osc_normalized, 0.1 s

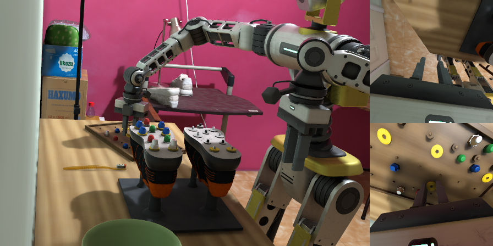R 395 -472 817, 0 0 -100, -76 65 0, 23. L 330 359 1047, 0 0 -100, -14 -99 0, 30. Base. Camera 892 1043 1350, -41 -87 -28, -91 39 12

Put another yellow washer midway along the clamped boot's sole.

[-0.004, 0.100, 0.121, -0.001, 0.010, 0.162, 0.62, 0.000, 0.000, 0.000, 0.000, 0.000, 0.000, 0.45, 0.000, 0.000, 0.000]
